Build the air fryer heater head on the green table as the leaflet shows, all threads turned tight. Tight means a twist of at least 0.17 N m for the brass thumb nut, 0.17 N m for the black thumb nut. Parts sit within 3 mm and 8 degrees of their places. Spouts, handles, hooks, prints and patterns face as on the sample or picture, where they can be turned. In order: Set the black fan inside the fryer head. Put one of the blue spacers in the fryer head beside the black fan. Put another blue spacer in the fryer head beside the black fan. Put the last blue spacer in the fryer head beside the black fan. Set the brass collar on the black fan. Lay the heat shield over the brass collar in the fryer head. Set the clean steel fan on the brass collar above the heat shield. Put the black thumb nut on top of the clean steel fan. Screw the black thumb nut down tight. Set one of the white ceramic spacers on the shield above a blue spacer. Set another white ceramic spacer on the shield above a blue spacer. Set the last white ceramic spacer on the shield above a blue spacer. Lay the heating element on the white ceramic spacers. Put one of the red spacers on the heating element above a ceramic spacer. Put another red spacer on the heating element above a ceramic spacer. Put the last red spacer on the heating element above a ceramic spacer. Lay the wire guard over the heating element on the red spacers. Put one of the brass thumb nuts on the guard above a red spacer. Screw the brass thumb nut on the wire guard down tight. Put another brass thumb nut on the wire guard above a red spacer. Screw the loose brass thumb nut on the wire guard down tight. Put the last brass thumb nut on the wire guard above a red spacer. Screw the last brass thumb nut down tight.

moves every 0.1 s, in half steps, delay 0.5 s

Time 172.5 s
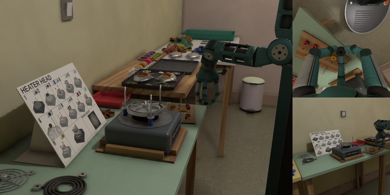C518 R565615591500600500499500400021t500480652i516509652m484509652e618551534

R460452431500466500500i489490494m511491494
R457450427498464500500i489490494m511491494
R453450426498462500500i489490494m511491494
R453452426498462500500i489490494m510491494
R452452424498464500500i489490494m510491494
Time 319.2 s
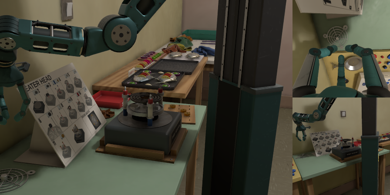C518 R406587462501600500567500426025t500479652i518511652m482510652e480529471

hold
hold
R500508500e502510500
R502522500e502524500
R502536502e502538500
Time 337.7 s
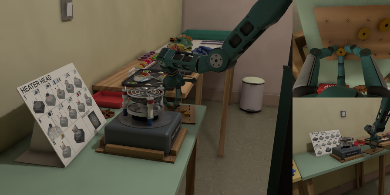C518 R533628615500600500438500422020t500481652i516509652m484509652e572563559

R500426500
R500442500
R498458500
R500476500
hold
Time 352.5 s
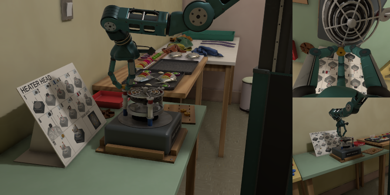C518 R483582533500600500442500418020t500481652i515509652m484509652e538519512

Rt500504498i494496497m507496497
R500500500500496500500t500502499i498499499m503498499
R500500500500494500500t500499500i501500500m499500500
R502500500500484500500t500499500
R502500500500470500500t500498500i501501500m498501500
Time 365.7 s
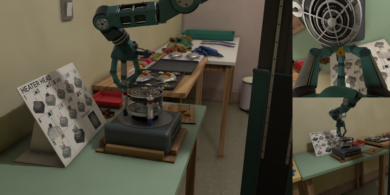C518 R483583533500600501413500451020t500481652i515509652m484509653e531508515

R504500501500478500500t500498500i501501500m499501500
R502502502498452502500t500497500i501501499m499501499
R500502500498418502500t500497500i502501499m498501499
R500502498500394500500t500497500i503502499m497502499
R500500498500384500500
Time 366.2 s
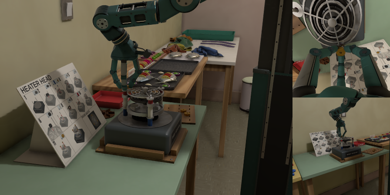C518 R483582533500600500413500451021t500480652i516509652m483510653e531508515

R502500500500384500500
R502500500500384502500t500499500
R502500500500384502500i501501501
R502500502500384500500
R502500502500386500500
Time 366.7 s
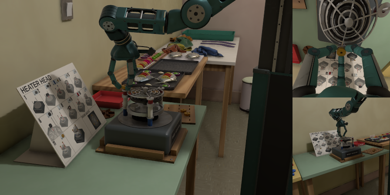C518 R483582534500600500452500413028t500477652i519511652m481511653e540521511

R500500500500386502500
R500500502500410502500
R500500502500454502500
hold
hold
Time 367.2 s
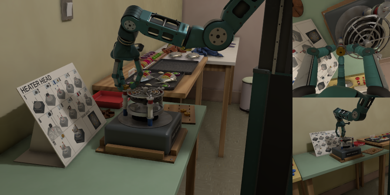C518 R483582533501600499552499415033t500475652i522512652m479512653e557536510

hold
R500500500500502500500t500505500i495497500m505497500
R500500500500504498500
R500500500500506498500t500505500i495497500
R500500500500506500500t500505500i495497500m505497500
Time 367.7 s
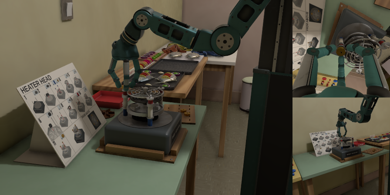C518 R483582534500600500592500461033t500475652i522513653m479512653e563540513

R500500500500508500500t500500499i495497500m501500500
R502500500500516500500t500502499i498499499m502499499
R502500500500552500500t500505497i494496496m507496496
R500502500500588500500t500509497i491495495m510494495
R500500500502606500500m511494495
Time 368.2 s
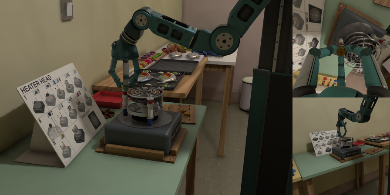C518 R483582534500600500591499459024t500479653i518510653m482510653e562539513

R500498500502610500500t500509496i491494495m511493494
R500500500500612500500t500510496i489494495m512492494
R500500500500612500500i489493494m513492493
R500498500500612498500t500510496
R500498500500610498500
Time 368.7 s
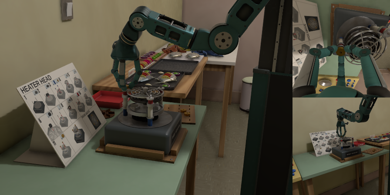C518 R483583534500600499570499429021t500480652i515509652m483510653e560538511

R500498502500610500500
R502498502502604500500
R504498501502566498500
R504498501500526498500
hold
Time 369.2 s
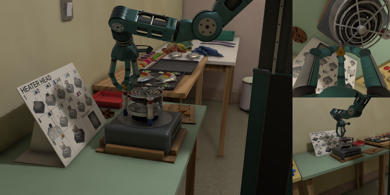C518 R483583533500600499477499403020t500481652i515509652m484509652e545527510

hold
R504498499500496500500t500507497i491495495m510494495
R502498500500492500500t500502499i497498499m503498499
R502500502500482500500t500499500i501500500m499500500
R502500502498468502500t500499500i501501500
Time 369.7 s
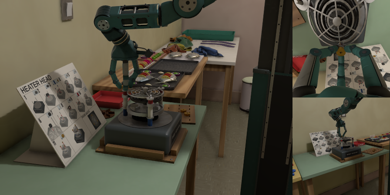C518 R483583534501600500420501440020t500481652i515509652m484509652e533511514

R502500500498438502500t500498500i501501500m499501500
R502500500500408502500t500497500i501501500m498501500
R502500500500394500500t500496500i504503500m496502500
R502500500500392500500i505503499
R500502500500392500500t500498500i504502500
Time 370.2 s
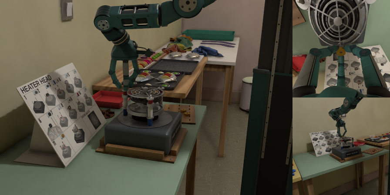C518 R483583534501600500423501436022t500480652i516509653m483510653e533512514

R502502500500390502500
R502500500500392502500
R502500502500392500500
R500500502500392500500i499500500
R500500502500400502500
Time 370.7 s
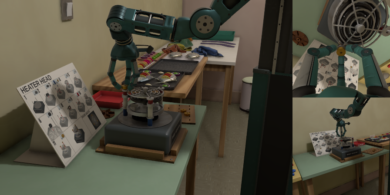C518 R483582534500600499489499401031t500476652i520512653m479512653e547528510

R500500500500436502500
R500500500
R500500500500496500500
hold
hold
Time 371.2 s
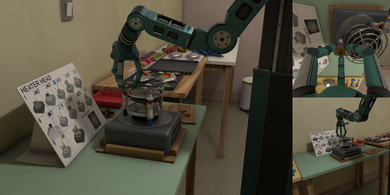C518 R483583533501600499577499437034t500475652i522513653m478513653e560538512

R502500500500502500500t500503500i497498500m503498500
R502500500500504500500t500505500i495497500m505497500
R500500500500506500500t500505500
R500500500500506500500t500505500i495497499m505497499
R500500500500508500500t500500499i495497500m506497500
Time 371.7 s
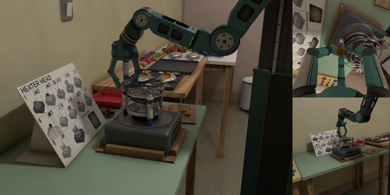C518 R483582534500600500592500461033t500475652i522513653m478513653e562539513

R502500500500516498500t500499500i499499500m503498500
R502500500500550498500t500504498i495497497m505497497
R500500500500584500500t500509497i491495495m509495495
R498500500502602500500t500510496m509494494
R498500500502606500500t500510496i491494495m510494494
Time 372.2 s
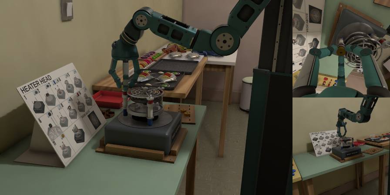C518 R483583534500600500591500458024t500480653i517510653m483510653e562539513

R500500500500608500500t500510496i490494495m512493494
R500498500500608500500t500510496i489493494m512492494
R500498502500608500500
R500498502502606500500
R500498502502606500500
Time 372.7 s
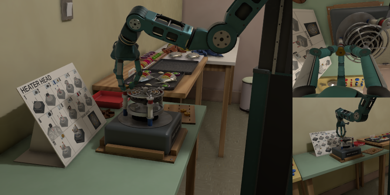C518 R483583533501600500557499418020t500480652i515509652m484509653e557537510

R500498502500600498500
R503498504500564498500
R503498504500524500500
Ri489493494m512492493
hold
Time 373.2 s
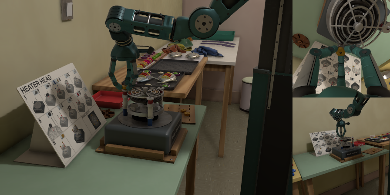C518 R483583533500600500464500407020t500481652i515509652m484509652e543524510

Rt500507497i492495496m509494495
R502498502498498500500t500502499i497498499m503498499
R502498502498494500500t500499500i501500500m499500500
R502498502498484500500t500498500i501501500
R502500502498468502500t500498500i501501500m499501500
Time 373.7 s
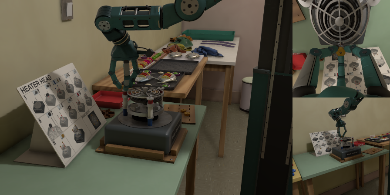C518 R483583533501600501425501434020t500481652i515509652m484509653e534514513

R500500500498438502500t500497500i501501499m499501499
R500502498500412500500t500496500i504502499m496502499
R500502498500398500500
R500500500500396500500i503502500
R502500500500396502500
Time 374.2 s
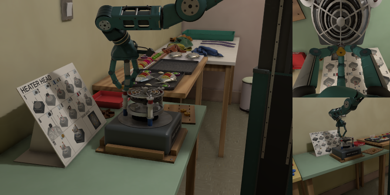C518 R483582534501600500428501431024t500480652i517510653m482510653e535514513

R502500500500398502500
R502500502500396500500
R500500502500396500500
R500500500500396500500
R500500500500404502500
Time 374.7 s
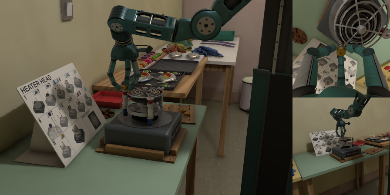C518 R483583534501600499495500400032t500475652i521512652m479512652e547529510

R500500502500438502500
hold
hold
hold
R502500498500502500500t500502500i499499500m502499500
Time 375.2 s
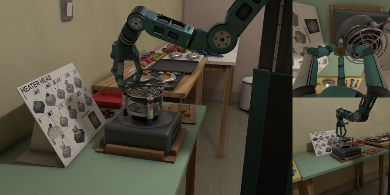C518 R483583533501600500578499438033t500475652i521512652m478513652e560538512

R502500500500504500500t500505500i497498500m504498500
R500500500500506500500
R500500500500506500500t500504500i497498500m504498500
R500500500500508498500t500499500i497498500m504498500
R502500500500516498500t500499500i497498500m504498500
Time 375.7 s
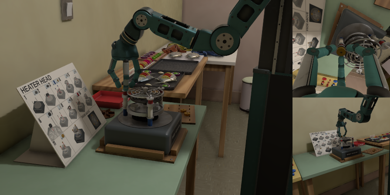C518 R483583534500600500592500461033t500475652i521512652m478513652e562539513

R502500500500550500500i497498500m499500500
R502500500500586500500i496498500m499500500
R500500500500604500500t500502499i499500500m502499499
R498500498500608500500t500505498i495497497m508496497
R496500499502608500500t500509497i491495495m512493495
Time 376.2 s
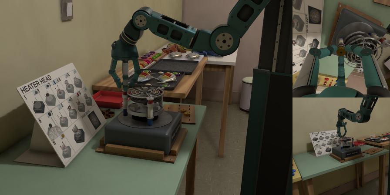C518 R483583534501600500589499455024t500479653i517510652m483510653e562539513

R496498501502608500500t500510496i489494494m514492493
R498498502502608500500
R498498502500608500500
R498498502500608500500
R501498504500600498500
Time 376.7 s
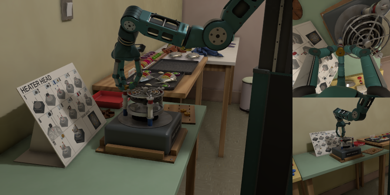C518 R484583533500600499529499404021t500479652i515509652m483510652e555535510

R501496504500564498500
R503496504500526498500
R503496504498506500500
hold
hold
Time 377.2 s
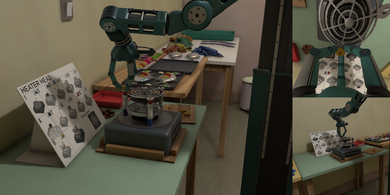C518 R483583533500600500438500422020t500480652i515508652m484509652e539520511

R503498504500496500500t500506497i492495496m510495495
R503498504500494500500t500502499i497498499m503498499
R503498504498484500500t500499500i501500500m499500500
R503498504498470500500t500499500m499501500
R500498502498440500500t500498500i501501499m499501499
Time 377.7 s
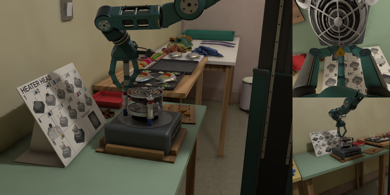C518 R483583533501600500423501436020t500481652i515509652m484509652e534513513

R500500500498410500500t500497500i501501499m498501499
R502502500498396500500t500496500i502501499m497501500
R502502500500396502500t500498500
R502500498500396502500
R502500500500394500500i502501500m498501500
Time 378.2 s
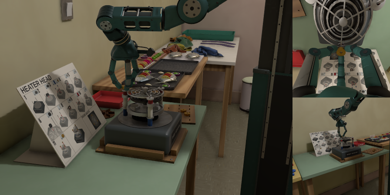C518 R483582534501600500435501424024t500479652i517510653m482510653e536516513

R502500502500394500500i502501501
R500500502500396500500t500499500i502501501
R500500500500396502500
R500500500500402502500i501501500
R502500502500438502500
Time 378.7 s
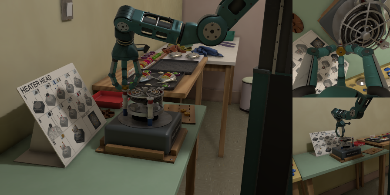C518 R483582533500600500522499402029t500476652i519511651m480512652e550532510

R500500502
hold
hold
hold
Rt500502500i498499500m502499500
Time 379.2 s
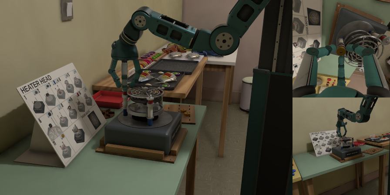C518 R483582533500600500590500457033t500475652i521512652m478513652e562539512

R502500500500504498500t500504500i496498500m504498500
R502500500500506498500
R500500500500506500500t500504500i496498500m504498500
R500500500500508500500t500504500i496498500m504498500
R500500500500516500500t500499500i496498500m504498500
R502500500500550500500t500498500i496498500m499500500
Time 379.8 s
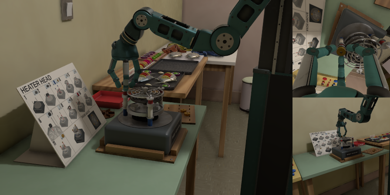C518 R483583534500600500592500460032t500476652i521512652m479512652e562539513

R502500500500588500500t500503499i497498498m504498498
R500500498500608500500t500508498i493496496m509495496
R498500498502612500500t500512496i489494494m513492494
R498500498502610500500t500510496i489494494m513492493
R498500500500610500500
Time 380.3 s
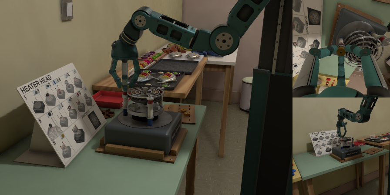C518 R483582534500600500586500449023t500479652i516509653m483510653e562539513

R498498500500610500500
R498498500500612498500
R498498502500612498500
R498498502500604500500
R500498502502566500500
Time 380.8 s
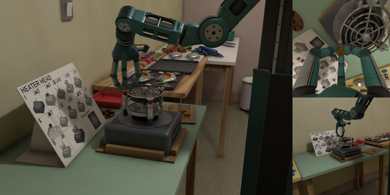C518 R483583533500600500507500400020t500481652i514508652m483510652e552533509

R503498504500526500500
hold
hold
R500498502500496500500t500506497i492496496m510495495
R500498502500492500500t500502499i497499499m504498499
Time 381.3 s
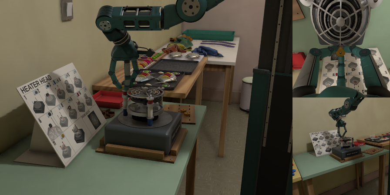C518 R483583533500600500423500437020t500481652i514508652m483510652e535514513

R501498504498484502500t500499500i501500500m499500500
R500500502498470502500t500499500i501501500
R500500502498438502500t500498500i501501500m499501500
R500500500500408500500t500498500i501501500m498501500
R500502500500394500500t500497500i502501500m497502500
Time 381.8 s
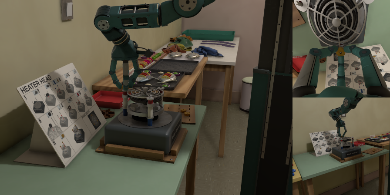C518 R483583533501600500420501440020t500481652i514508652m483510652e533511514

R502502500500392500500i502501499
R502500500500390502500i502501499
R502500500500390502500i502501500
R502500502500392500500i502501501
R502500502500392500500t500499500i502501501
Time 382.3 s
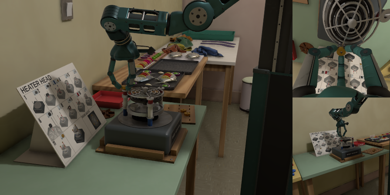C518 R483582534501600500461500408026t500478652i517510652m481511653e540521511

R500500500500392500500
R500500500500400502500
R500500502500436502500
hold
hold
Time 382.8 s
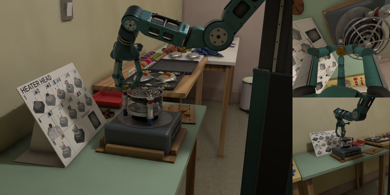C518 R483582534501600500555499417031t500476652i520512652m479512653e556535510

R500500500500500500500
hold
hold
R502500500500502500500t500503500i498499500m503498500
R502500498500504500500t500505500i496497500m505497500
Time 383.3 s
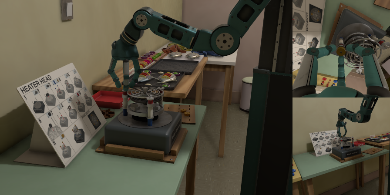C518 R483582534500600500592500461032t500475652i521512652m479512653e562539513

R500500498500506500500
R500500500500506500500t500505500i495497500m505497500
R500500500500508500500t500505500i495497500m505497500
R500500500500516500500t500500499i498499500m501500500
R500500500500552498500t500504498i495497497m506497497
R500502500500588498500t500508496i491495494m511494494
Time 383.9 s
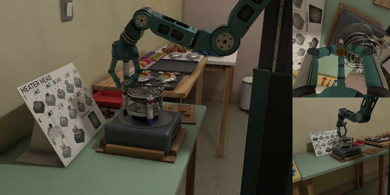C518 R483583534500600500592500460028t500477652i520511653m481511653e562539513

R500500500500606500500t500511495i488493493m514492492
R500500500500610500500
R500500500500612500500
R500498500502612500500
R500498502502612500500
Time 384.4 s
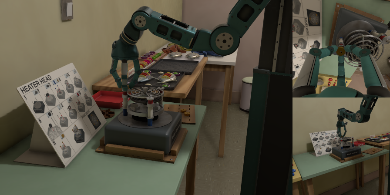C518 R483582534500600500582500443022t500479653i516509653m483510653e561539512

R500498502500612498500
R500498502500610498500
R502498502500602500500
R504498501502566500500
R504498501500526498500
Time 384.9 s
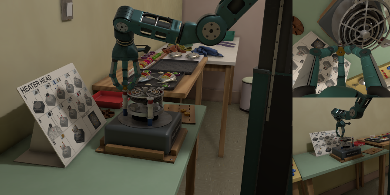C518 R483583533500600499497499400020t500481652i515509652m484509652e548530510

hold
R504498501500500500500
hold
hold
R504498501498496500500t500507497i492495496m509494495
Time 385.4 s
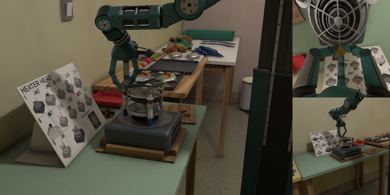C518 R483583533500600500421500439020t500481652i515509652m484509652e533512514

R504498501498492500500t500502499i497498499m503498499
R504498501500484502500t500499500i501500500m499500500
R502498502500470502500
R502500500500438500500t500498500i501501500m499501500
R502502500500406500500t500497500i501501499m499501499
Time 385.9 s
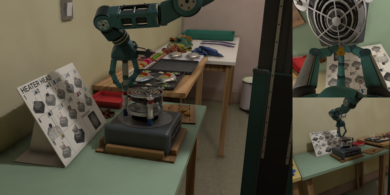C518 R483583533501600500419501441020t500481652i515509652m484509652e532511514

R502502500500392500500t500496500i503501499m497502499
R502500500500392502500t500498500
R500500500500392502500i503502500m497502500
R502500500500392500500
R502500500500392500500t500499500
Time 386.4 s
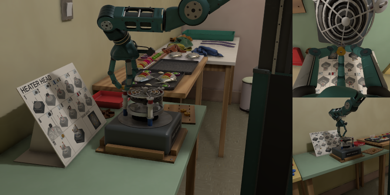C518 R483582533501600500443500418025t500479652i518510653m482510653e537517512

R502500502500392500500
R500500502500392500500
R500500502500398502500
R500500502500434502500
hold
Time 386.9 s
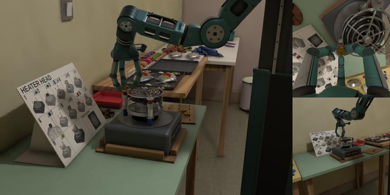C518 R483582533501600500538499407031t500476652i521512652m479512652e553533510

hold
hold
R500500498500502500500t500502500i499499500m502499500
R502500498500504500500t500504500i497498500m504498500
R502500500500506500500
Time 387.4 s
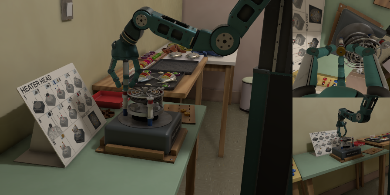C518 R483582534500600500592500461032t500475652i521512652m478512652e562539513

R500500500500506500500t500504500i497498500m504498500
R500500500500508500500t500504500i497498500m504498500
R500500500500516500500t500499500i497498500m504498500
R502500500500550498500i501500500m504498500
R502502500500586498500t500504499i497498499m504498498
